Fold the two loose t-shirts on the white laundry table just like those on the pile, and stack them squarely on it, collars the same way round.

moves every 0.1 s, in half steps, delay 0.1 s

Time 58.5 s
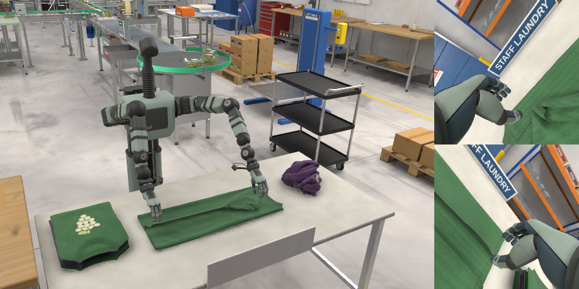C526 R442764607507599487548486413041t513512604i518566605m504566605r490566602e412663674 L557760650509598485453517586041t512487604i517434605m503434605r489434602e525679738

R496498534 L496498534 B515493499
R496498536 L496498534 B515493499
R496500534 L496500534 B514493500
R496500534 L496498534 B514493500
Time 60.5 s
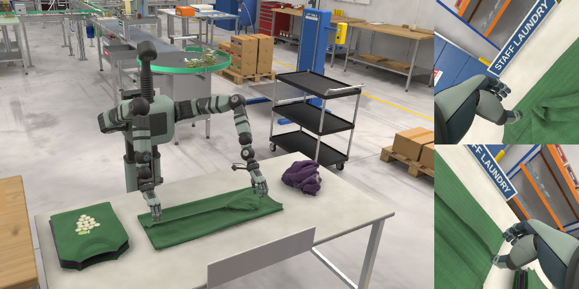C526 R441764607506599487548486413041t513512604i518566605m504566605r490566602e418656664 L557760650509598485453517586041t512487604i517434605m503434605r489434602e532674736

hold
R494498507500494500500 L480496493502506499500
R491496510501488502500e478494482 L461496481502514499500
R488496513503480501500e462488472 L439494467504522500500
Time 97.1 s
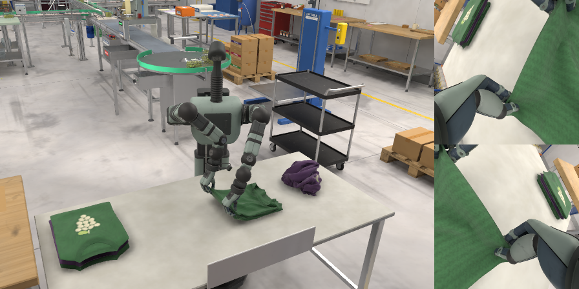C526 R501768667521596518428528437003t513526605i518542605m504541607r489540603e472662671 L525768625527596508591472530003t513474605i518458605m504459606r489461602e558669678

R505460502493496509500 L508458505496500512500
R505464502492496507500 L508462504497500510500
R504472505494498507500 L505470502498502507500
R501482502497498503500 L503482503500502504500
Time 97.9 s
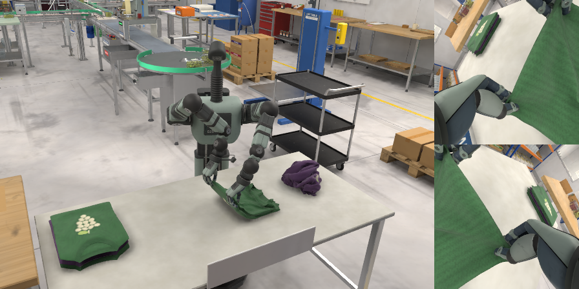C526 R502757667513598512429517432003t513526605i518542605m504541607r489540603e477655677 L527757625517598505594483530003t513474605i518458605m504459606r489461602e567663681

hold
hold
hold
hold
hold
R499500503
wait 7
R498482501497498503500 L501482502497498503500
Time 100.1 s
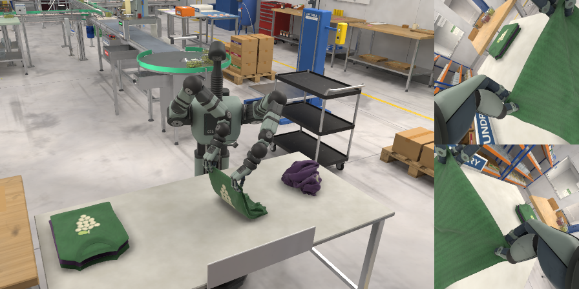C526 R501734663501600501436501423003t514526605i518543606m504541607r489539603e476637694 L530734623502600500592498540003t513474605i518458605m504459606r489461602e577652689

R492424473486488509500 L510424486492490514500m500512493
R489428472486486509500 L510428486492484514500
R488432468486482507500 L510430486492480514500
R487432464485480506500 L508432482490478512500
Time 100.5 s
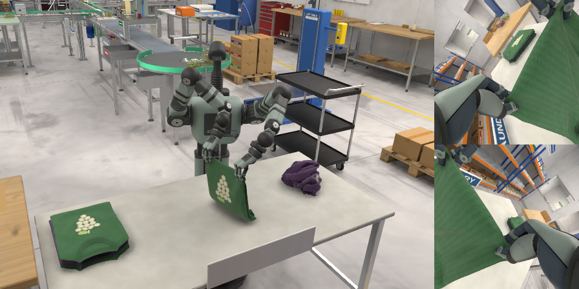C526 R499718656494599492444490418003t514527605i518543606m504541607r489539603e473630703 L531718619491599495588510547003t513474605i518458605m504459606r489461602e583648695

R485434461485482506500 L507434480489476511500
R483436455486482507500 L507436478490476512500
R484440452486482507500 L506438476490478512500
R483442449485482506500e465494498 L506442476492478512500
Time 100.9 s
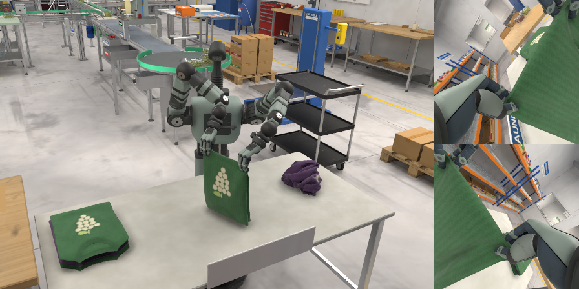C526 R497704647492598480457479412003t514527605i518543606m504541607r489539603e467626708 L533704615484598485577522560003t513474605i518458605m504459606r489461602e586644700

R482444447487482505500e460498489 L506444476491478510500
R477448445487482505500e462500489 L502446478489478511500
R477452445485482506500e462500491 L500450478489478511500
R477458445485480506500 L498456484489476511500
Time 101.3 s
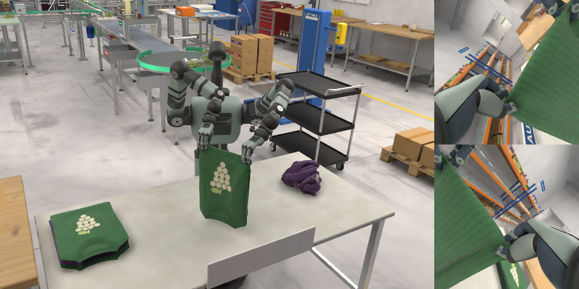C526 R493693635491595470470469410003t515527605i518543606m504541607r489539603e459625708 L534692609479595476565532569003t513474605i518458605m504459606r489461602e586641703

R475462445486478503500e444510476 L496462484488476509500
R473468446489476500500e428518467 L490466485489474504500
R471470445489476500500e427520470 L485470482491474504500
R466472442489478500500 L478472481491474504500
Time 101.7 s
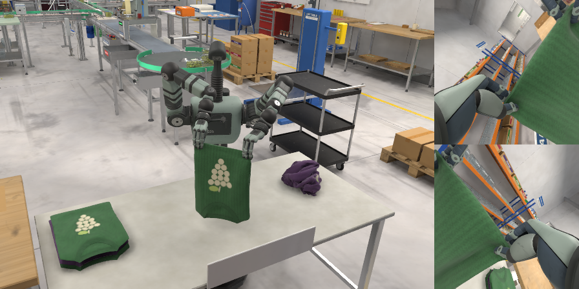C526 R489684622494591460485460410003t515527605i518544606m504541607r489539603e447626704 L534684605479591465550541577003t512474605i518458605m504459606r489460602e584639705

R467474442489476498500 L477472479491474504500
R469474439489476498500 L476472477489472504500
R466476438489476500500 L472474476488472502500
R465478434489476500500 L470476477490474502500
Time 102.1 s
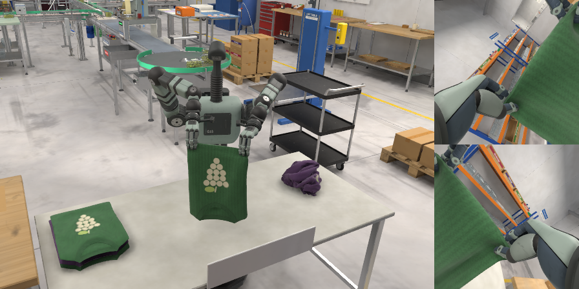C526 R482679609502588453500453412002t515527605i517543606m504541607r489539603e434631700 L529678599484588455533548582003t512474605i518458605m504458606r489460602e576636705

R462480433490476497500 L467478476491474504500e445506480
R462482433490476497500 L465482475491474504500
R465484434489478500500 L466486477491476504500
R470488447491482499500 L472488483491480504500
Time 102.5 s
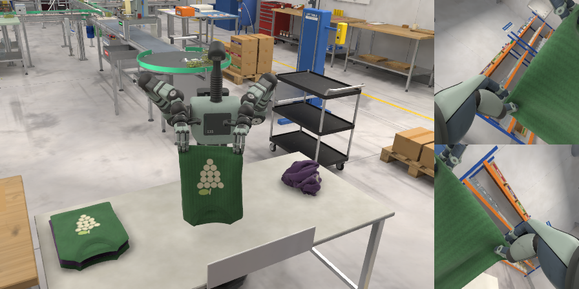C526 R475674594510585448514447417002t516528605i517543606m504541607r489539603e423638696 L522674593491584447516554583003t512474605i518458605m504458606r489460602e564636701

R480490465494486500500 L481492490494486502500
R492494484496492500500 L493494498496492501500
hold
hold
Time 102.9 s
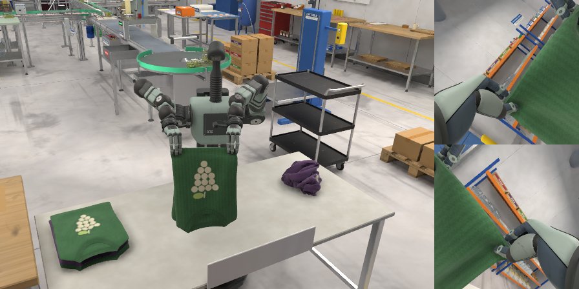C526 R469673585515582445522443421002t516528605i517543606m504541607r489539603e420643693 L517673590496582443506557582003t512474605i518458605m504458607r489460602e556637699

hold
hold
R499498503
hold
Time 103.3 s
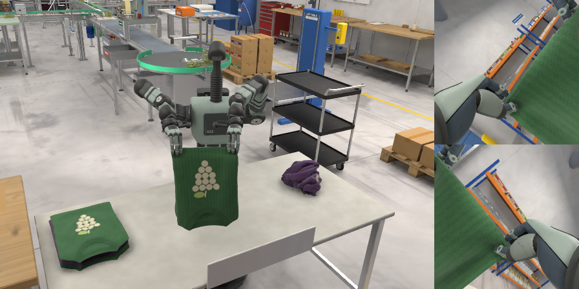C526 R470673585516582445522443421002t516528605i517543606m504541607r489539603e420643693 L518673590496582443506558582003t512474605i518458605m504458607r489460602e556637699

L503498503
hold
hold
hold
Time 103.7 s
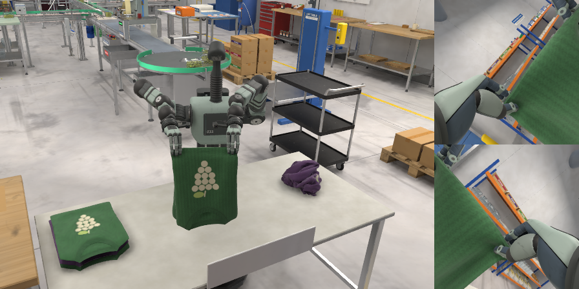C526 R469673585516582445522443421002t516528605i517543606m504541607r489539603e419643693 L518673590496582443506557582003t512474605i518458605m504458607r489460602e556637699

hold
hold
hold
hold
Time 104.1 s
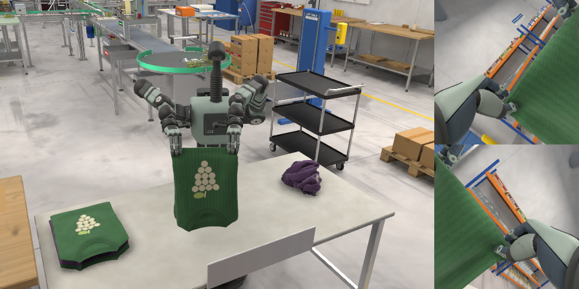C526 R469673585516582445522443421002t516528605i517543606m504541607r489539603e419643693 L518673590496582443506557582003t512474605i518458605m504458607r489460602e556637699

hold
hold
hold
hold
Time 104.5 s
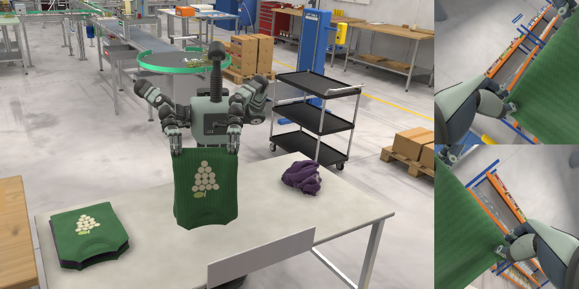C526 R469673585516582445522443421002t516528605i517543606m504541607r489539603e419643693 L518673590496582443506557582003t512474605i518458605m504458607r489460602e556637699

hold
hold
hold
hold
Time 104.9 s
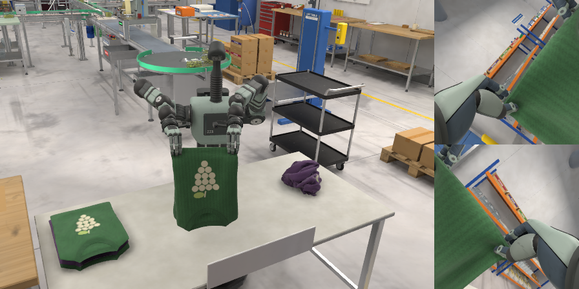C526 R469673585516582445522443421002t516528605i517543606m504541607r489539603e419643693 L518673590496582443506557582003t512474605i518458605m504458607r489460602e556637699

hold
hold
hold
hold
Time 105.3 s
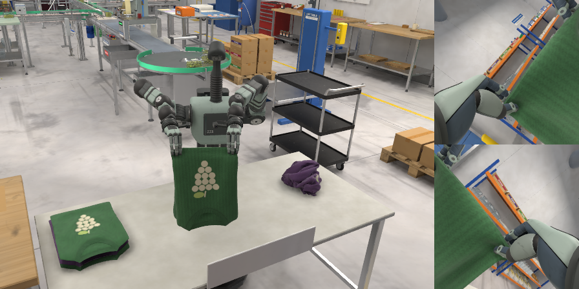C526 R469673585516582445522443421002t516528605i517543606m504541607r489539603e419643693 L518673590496582443506557582003t512474605i518458605m504458607r489460602e556637699

hold
B500498501
B500494502
B500489503
B499484505
B499478507
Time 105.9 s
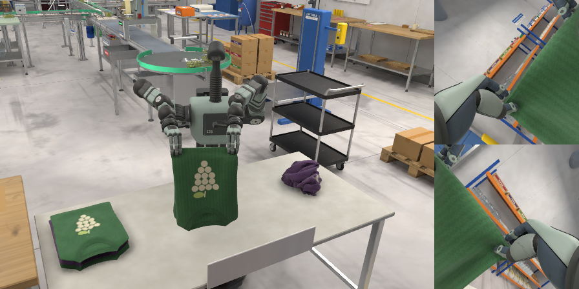C526 R469673585516582445523443421002t516528605i517543606m504541607r489539603e418643692 L517673590496582443506558582003t512474605i518458605m504458607r489460602e554637699

B499473509
B499468510
B499463511
B499459513
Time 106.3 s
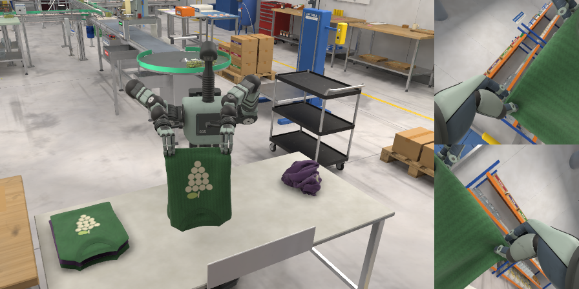C526 R462673583517582445525443422002t516528605i517543606m504541607r489539603e408643689 L510673589497582443504558582003t512474605i518458605m504458607r489460602e544637700

B499455515
B499451516
B499447516
B499443517
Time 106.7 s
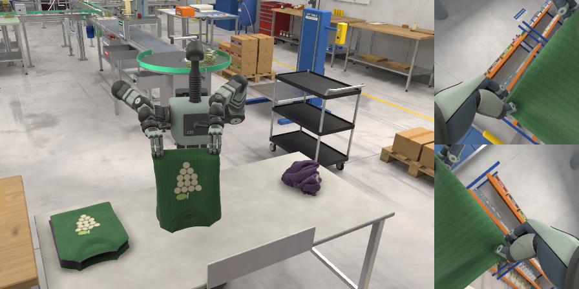C526 R451673579520582446528443423002t516528605i517543606m504541607r489539603e393643683 L499673588500582442500558582003t512474605i518458605m504458607r489460602e528637700

B499441519
B499439520
B498437520
B498435520
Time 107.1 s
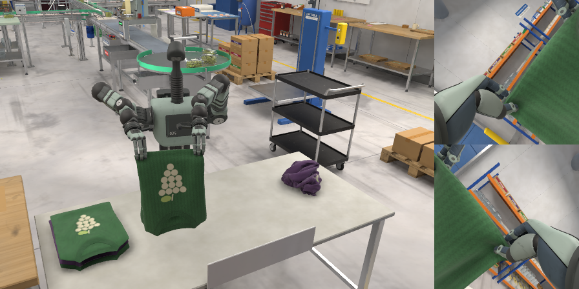C526 R436673574523582447532443425002t516528605i517543606m504541607r489539603e373643675 L483673585503582443496558582003t512474605i518458605m504458606r489460602e507637698

B499433521
B499433521
B499433521
B499433522
